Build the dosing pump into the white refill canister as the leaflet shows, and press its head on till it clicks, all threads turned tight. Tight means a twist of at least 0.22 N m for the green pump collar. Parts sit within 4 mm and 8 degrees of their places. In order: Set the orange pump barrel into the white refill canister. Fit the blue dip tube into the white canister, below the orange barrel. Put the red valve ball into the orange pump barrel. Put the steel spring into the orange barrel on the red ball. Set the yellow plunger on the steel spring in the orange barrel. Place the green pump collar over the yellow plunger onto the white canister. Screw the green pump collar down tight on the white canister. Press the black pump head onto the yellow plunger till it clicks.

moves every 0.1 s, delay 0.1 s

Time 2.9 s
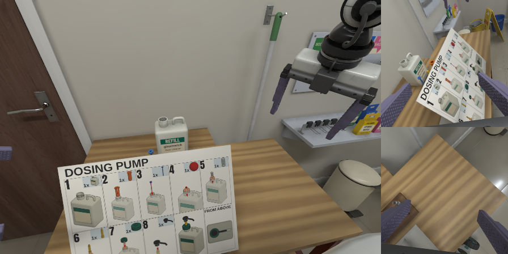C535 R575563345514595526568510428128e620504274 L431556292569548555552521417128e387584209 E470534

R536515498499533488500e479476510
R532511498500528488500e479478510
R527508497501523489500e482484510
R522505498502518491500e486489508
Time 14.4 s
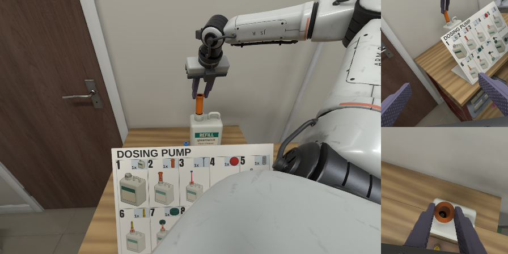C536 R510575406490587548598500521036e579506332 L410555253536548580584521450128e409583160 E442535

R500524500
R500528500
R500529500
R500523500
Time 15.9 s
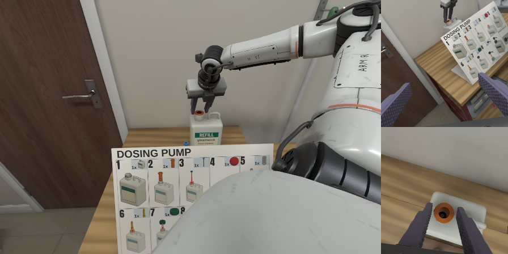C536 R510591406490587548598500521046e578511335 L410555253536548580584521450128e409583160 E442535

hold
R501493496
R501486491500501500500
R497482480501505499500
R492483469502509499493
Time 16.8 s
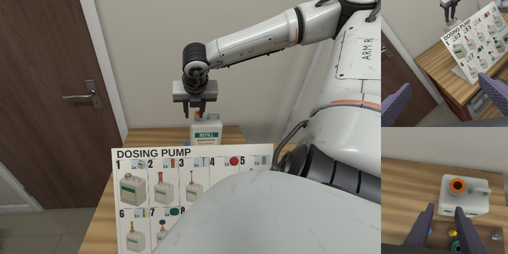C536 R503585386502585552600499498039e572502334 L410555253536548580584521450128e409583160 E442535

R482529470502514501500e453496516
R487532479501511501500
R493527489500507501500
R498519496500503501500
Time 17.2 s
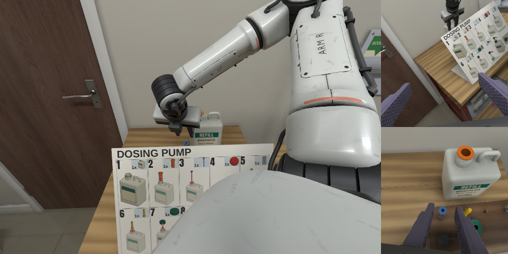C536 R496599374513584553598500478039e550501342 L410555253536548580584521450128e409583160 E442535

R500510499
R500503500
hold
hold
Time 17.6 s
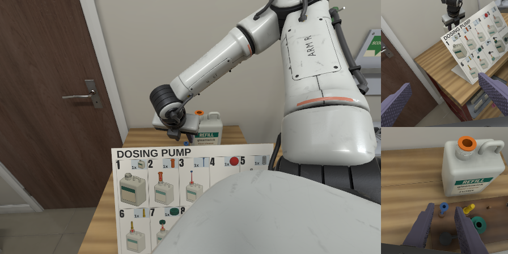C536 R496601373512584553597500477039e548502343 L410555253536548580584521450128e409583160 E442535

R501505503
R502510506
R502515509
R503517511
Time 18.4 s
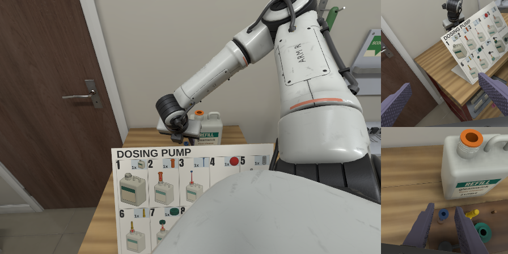C536 R497610379512584553597500477039e547506345 L410555253536548580584521450128e409583160 E442535

R499500500
R499500500500500500475
hold
hold
hold
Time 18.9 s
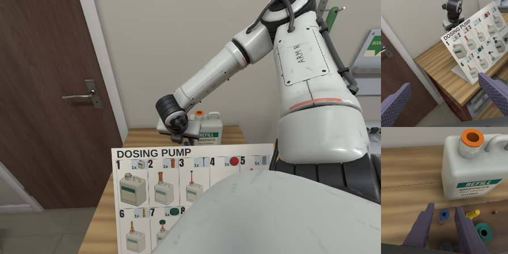C536 R497610379512584553597500477039e547506346 L410555253536548580584521450128e409583160 E442535

hold
hold
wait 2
R500493500
R500484500
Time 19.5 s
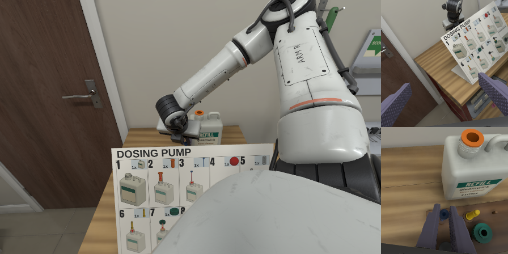C536 R497610379512584553597500477017e547506346 L410555253536548580584521450128e409583160 E442535

R500473500
R501465500
R501458502500497500500
R502454505500494499500
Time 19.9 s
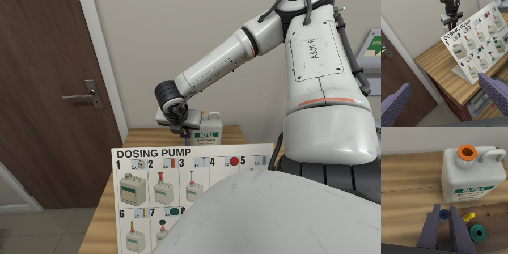C536 R497599379512584553597501477017e552503342 L410555253536548580584521450128e409583160 E442535

R504451509500492499500
R505450513500491500500e530493483
R507450516500489500500e529496483
R508451520500488499500
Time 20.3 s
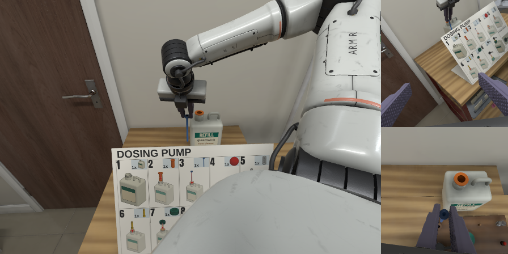C536 R499575384504584554600501491017e569499334 L410556253536548580584521450128e409583160 E442535

R510453523500488499500
R512457527500489500500
R516466533501489500500
R518478537501490499500
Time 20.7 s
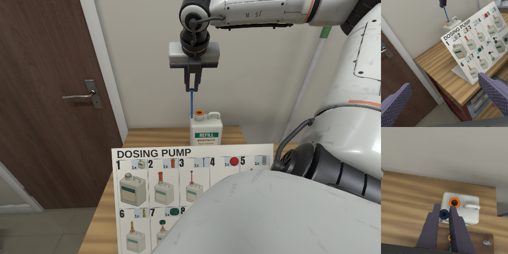C536 R503557393496584554600501507017e576501330 L410556253536548580584521450128e409583160 E442535

R515500532501492499500
R510518523501494500500
R505521512501496500500
R502516504
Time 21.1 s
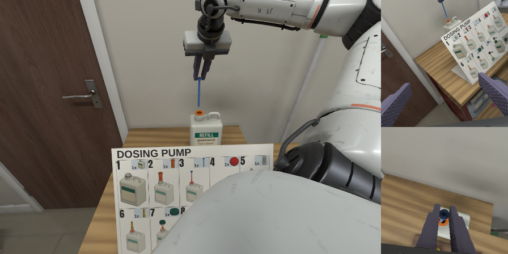C536 R509557406489584553598501520017e581509332 L410556253536548580584521450128e409583159 E442535

R500509500
hold
hold
hold
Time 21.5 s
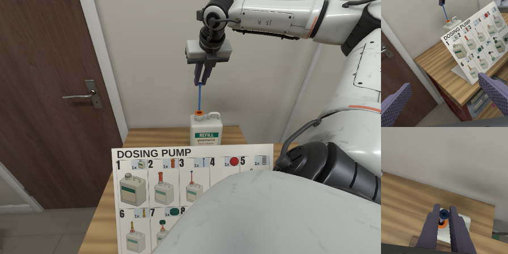C536 R509560407489584553598500521017e581510332 L410556253536548580584521450128e409583159 E442535

R500506499
R500514499
R500521500
R501525500
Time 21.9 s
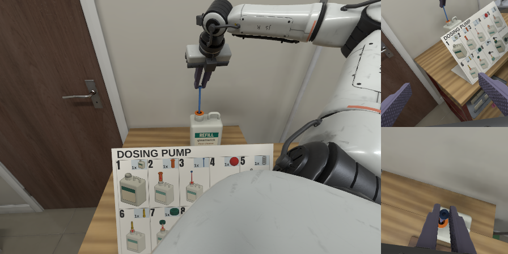C536 R510566407489584553598500521017e582511332 L410556253536548580584521450128e409583160 E442535

R500531500
R500536500
R500538500
R500535500
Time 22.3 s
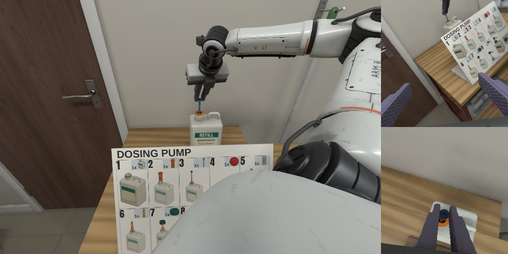C536 R510579407489584553598500521017e582513333 L410556253536548580584521450128e409583159 E442535

R500527500
R500518500
R500509500
hold
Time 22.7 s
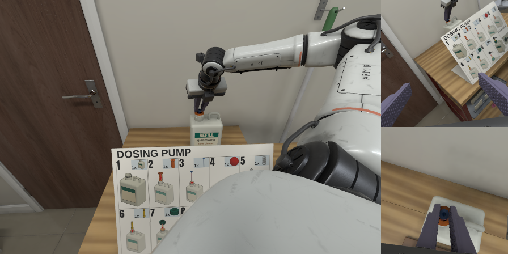C536 R510589407489584553598500521017e581516335 L410556253536548580584521450128e409583159 E442535

hold
R500499500499500500511
hold
hold
hold
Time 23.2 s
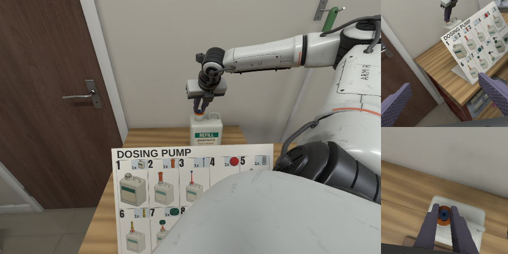C536 R510589407489584553598500521028e581517335 L410556253536548580584521450128e409583159 E442535

hold
hold
R501494496
R503487493500501500500
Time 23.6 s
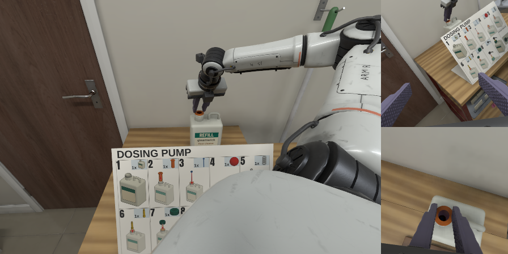C536 R510589407489584553598500521028e581517335 L410556253536548580584521450128e409583160 E442535

R508480494500506501500
R514478498498512501500
R523481500497516501500
R529486499497517502500
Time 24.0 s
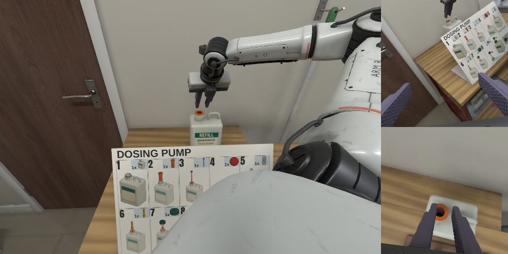C536 R514581405494585552600502509028e583512332 L410556253536548580584521450128e409583160 E442535

R530495494498518502500
R529503490497518502496
R525510487497518502500
R523513485497518502500
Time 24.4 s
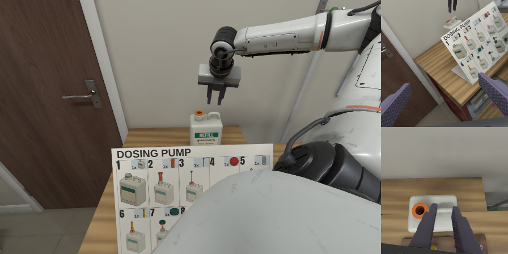C536 R526579402503587550599505485028e585508328 L410556253536548580584521450128e409583160 E442535

R520515484497518501500
R518515483497518502500
R516516483497518502500
R516516483497518502500
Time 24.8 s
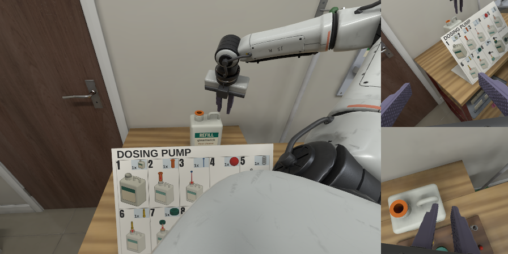C536 R535585395514589544591507458024e586506325 L410556253536548580584521450128e409583159 E442535

R515517483497518502500
R513518483497518502500
R512518483497518502500
R512518482497518502500
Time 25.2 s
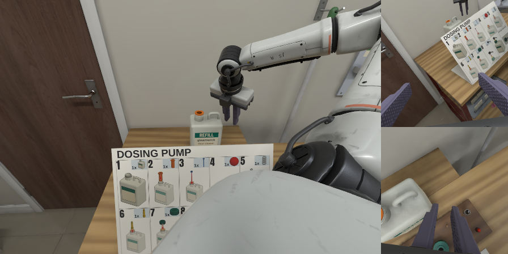C536 R541592388521591535575508435024e586505325 L410556253536548580584521450128e409583160 E442535

R512518482497518502500
R511518482497517502500
R511519481497517502500
R510520481497518502500
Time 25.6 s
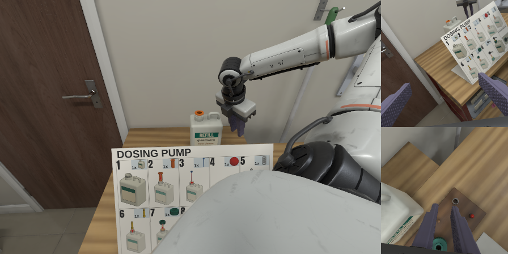C536 R546600380527593525555507417024e585506326 L410556253536548580584521450128e409583160 E442535

R510521481497518502500
R510522481497518502500
R510523480497518502500
R510524479497517502500
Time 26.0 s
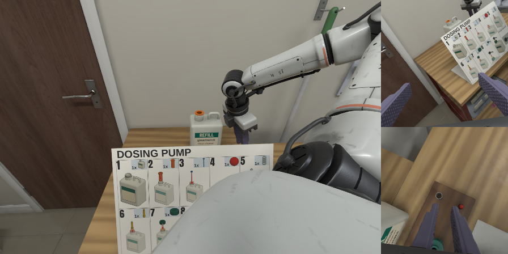C536 R551611371529595512526504404024e585508327 L410556253536548580584521450128e409583160 E442535

R509524481497516502500
R508523485497513502500
R506519491499508501500
R504514497500503500500
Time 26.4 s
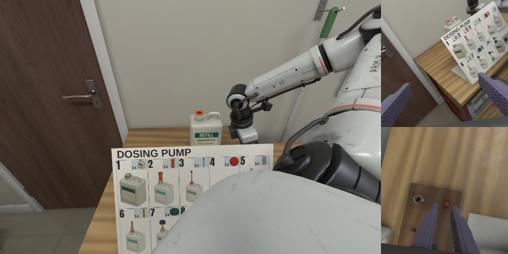C536 R555620364528596502506500400024e585509329 L410556253536548580584521450128e409583159 E442535

R502507499
R501502500
R501500500500500500500
hold
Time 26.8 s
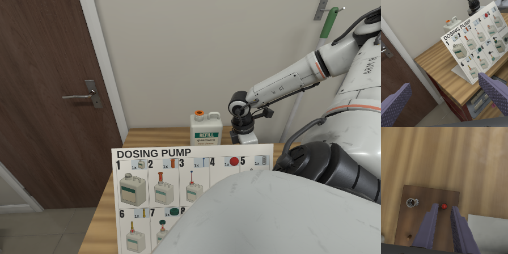C536 R556624363528596501503500400024e584510330 L410556253536548580584521450128e409583159 E442535

hold
R501504501
R502509501
R504515500
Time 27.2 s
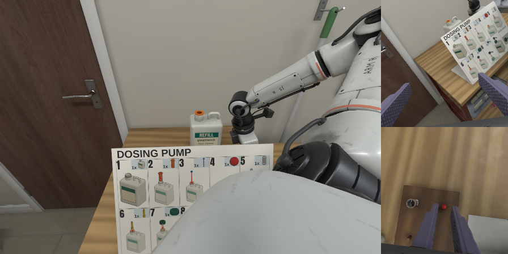C536 R556625363528596501503500400024e584511330 L410556253536548580584521450128e409583160 E442535

R506520500
R506519500
R504514500
R502508500
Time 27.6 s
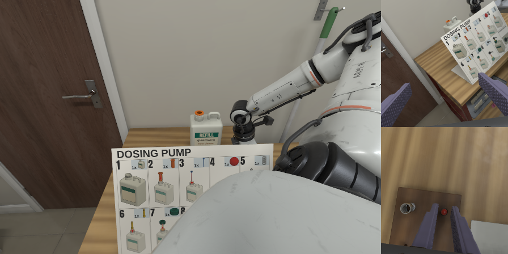C536 R558632363528596501503500400024e583514333 L410556253536548580584521450128e409583159 E442535

hold
hold
R500499500500500500484
hold
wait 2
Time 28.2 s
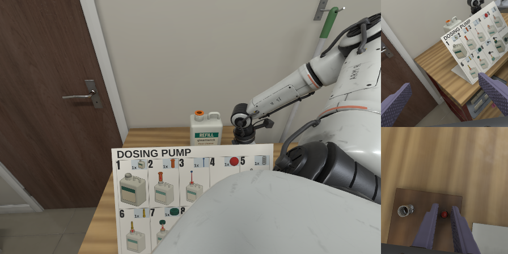C536 R559634363528596501503500400024e583515333 L410556253536548580584521450128e409583160 E442535

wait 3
R500500500500500500497
hold
hold
R500494500
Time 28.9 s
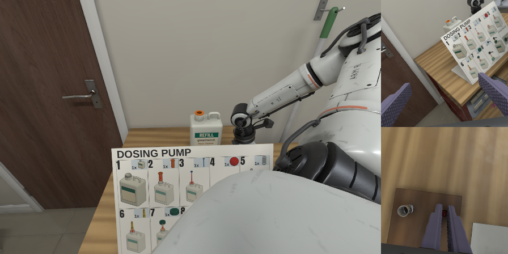C536 R559634363528596501503500400010e583515333 L410556253536548580584521450128e409583160 E442535

R499485501
R497475503500497500500
R493467506500493500500
R488461511500489500500
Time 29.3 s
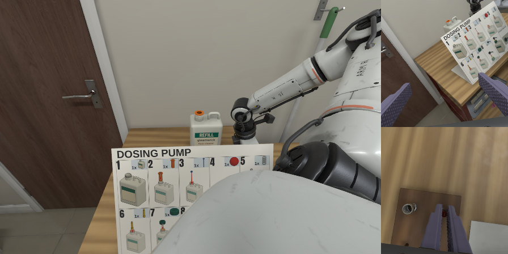C536 R558626364528596502507500400010e584509329 L410556253536548580584521450128e409583159 E442535

R483458516499486500500
R480458519499484500500
R478459521500483500500e501501499
R476462522500483500500
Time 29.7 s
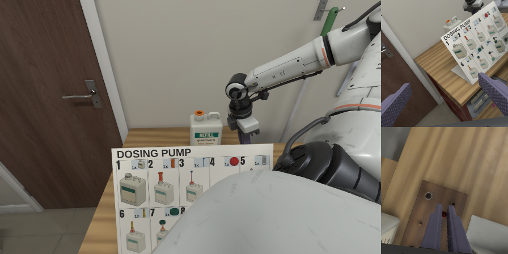C536 R552610370527596507525500403010e585506327 L410556253536548580584521450128e409583160 E442535

R475465522500483500500
R475467523500483500500
R474469524500483500500
R472471526500483500500
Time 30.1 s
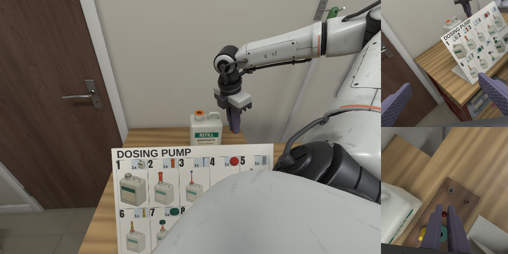C536 R539592381524596514552500415010e583510331 L410555253536548580584521450128e409583160 E442535

R470474527500482500500
R467477529501482500500
R466480531501483500500
R466487531500485501500
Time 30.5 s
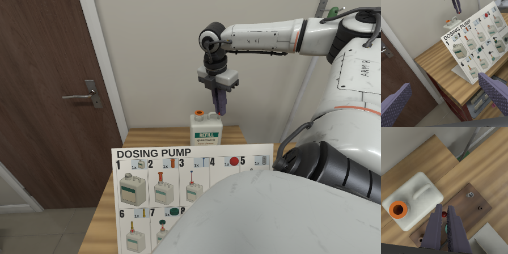C536 R528582391520596519571499429010e577515338 L410555253536548580584521450128e409583160 E442535

R465494530501486501500
R469505525502488501500
R477516518501491501500
R487519511501495501500
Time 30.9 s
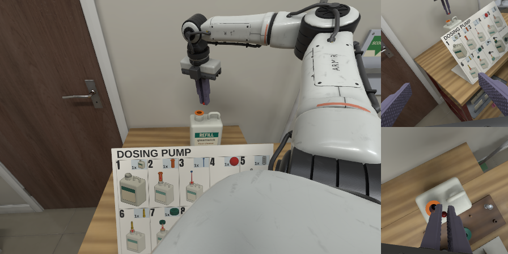C536 R514580404516596522584499445010e564512344 L410556253536548580584521450128e409583160 E442535

R495515505
R499508501501499501500
R500503499
hold
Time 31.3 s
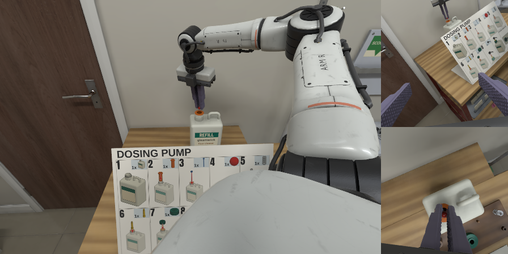C536 R511586407514596524586500450010e561513345 L410555253536548580584521450128e409583160 E442535

hold
R500504501
R500508501
R500509501
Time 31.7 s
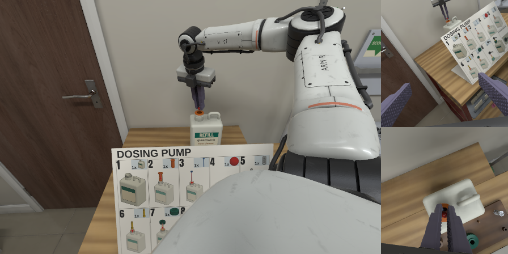C536 R511587407514596524586500450010e561514345 L410555253536548580584521450128e409583160 E442535

R500508500
hold
hold
R500500500
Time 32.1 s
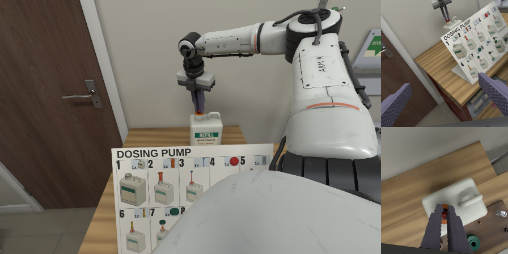C536 R511590407514596524586500450010e561514346 L410555253536548580584521450128e409583160 E442535

hold
R500500500500500500512
hold
hold
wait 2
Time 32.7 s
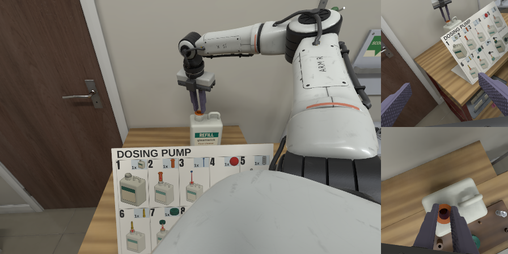C536 R511590407514596524586500450022e561514346 L410555253536548580584521450128e409583160 E442535

hold
R499494498
R500486496
R507479490502502499500
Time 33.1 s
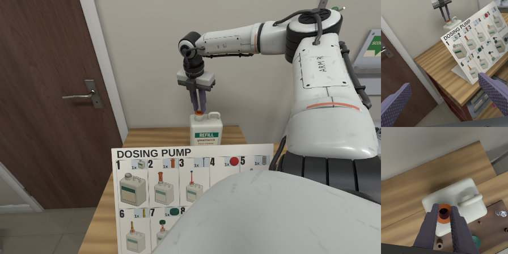C536 R511588406514596524586500450022e561513345 L410555253536548580584521450128e409583159 E442535

R517477483504505497514
R530484477505508495500
R539496473506509493500
R541509472506510492500
